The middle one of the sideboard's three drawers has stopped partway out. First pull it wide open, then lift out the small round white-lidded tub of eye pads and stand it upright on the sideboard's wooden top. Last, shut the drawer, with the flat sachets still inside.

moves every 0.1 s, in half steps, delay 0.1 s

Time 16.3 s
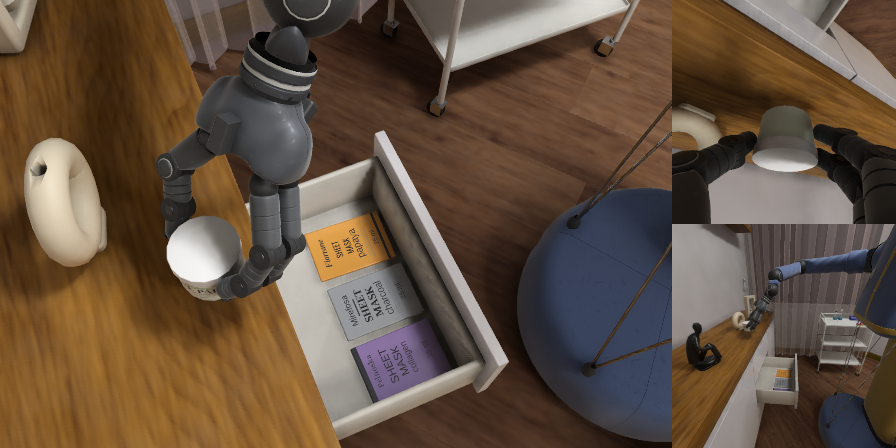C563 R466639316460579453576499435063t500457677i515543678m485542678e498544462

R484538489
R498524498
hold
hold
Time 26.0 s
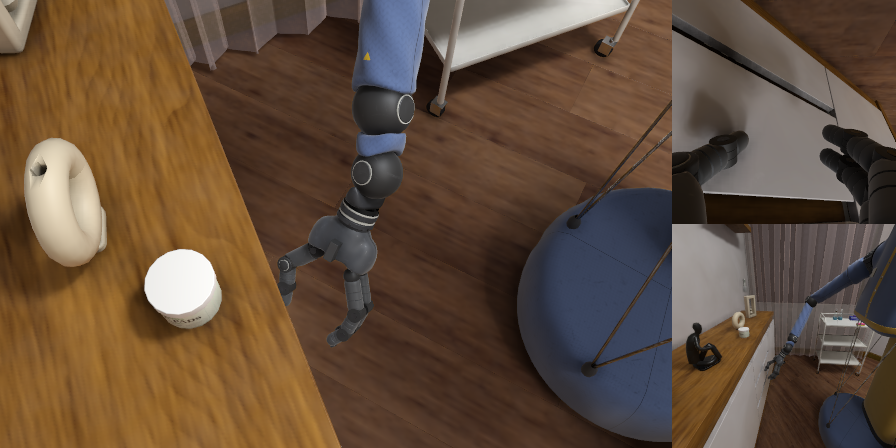C563 R486750339461572443583500444085t500447677i515554678m485555678e526617474

R491498490
R507498497t500490500e494494499
R526496504
R552488519t500492500
R574476529t500500499
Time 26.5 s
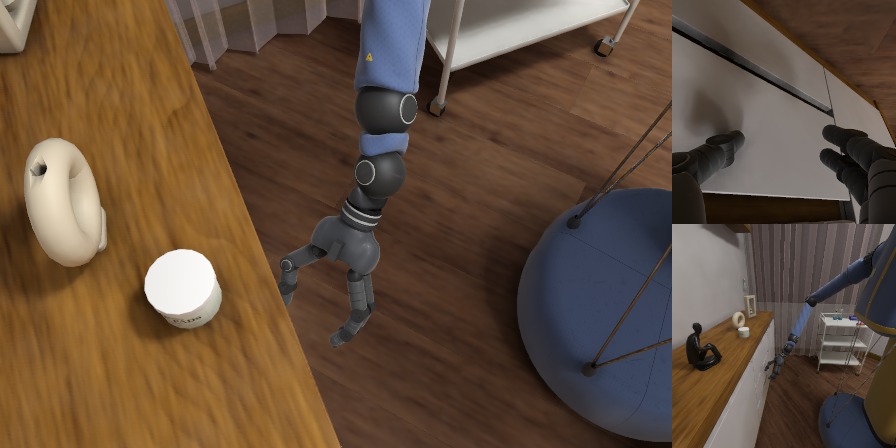C563 R488750339462572442584500445092t500440677i515554678m485555678e526617474

R580462532t500505500e518484552
R580456532t500506500e516480551
R574456529e516482549
R568462528500498500500e517486545
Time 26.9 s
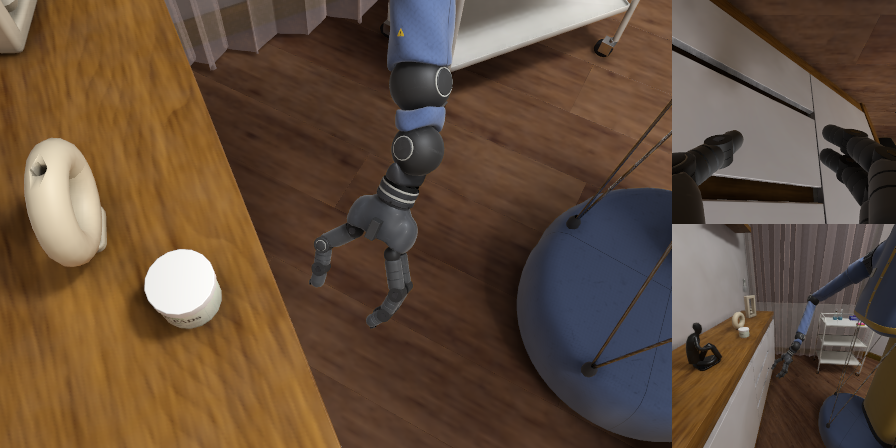C563 R503743346462572442584500446090t500442677i515554678m485555678e529614485

R554468519
R538476513
R519486507
hold
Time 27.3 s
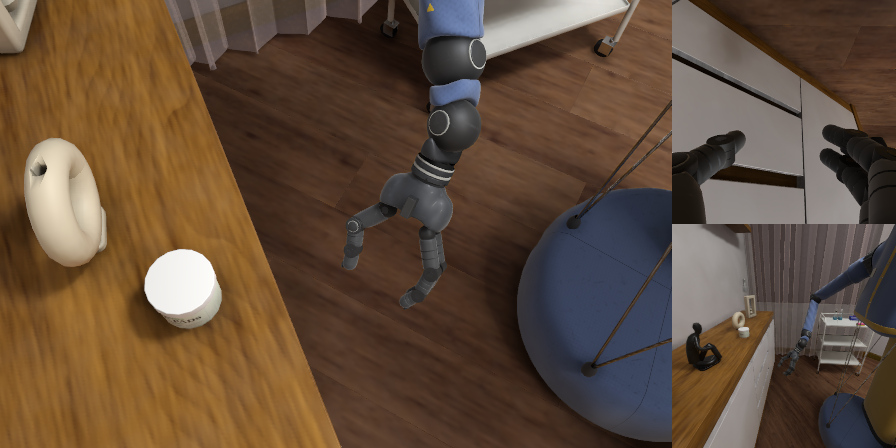C563 R515736350463572441585500447089t500443677i515554678m485555678e532612492

R502498498
hold
hold
hold
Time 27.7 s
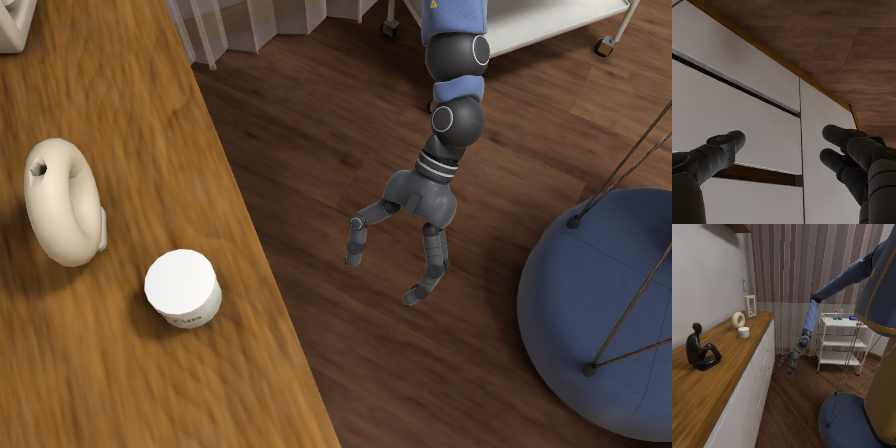C563 R515736351463572441585500447089t500443677i515554678m485555678e533611493

hold
hold
hold
hold
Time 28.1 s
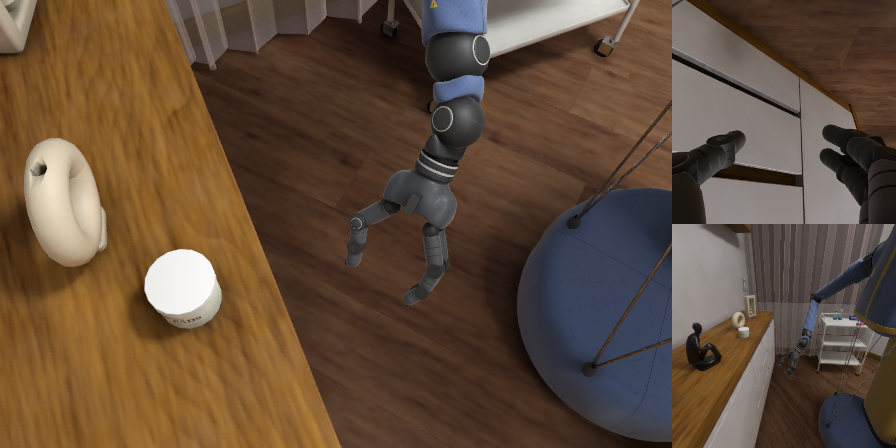C563 R515736351463572441585500447089t500443677i515554678m485555678e533611493

done
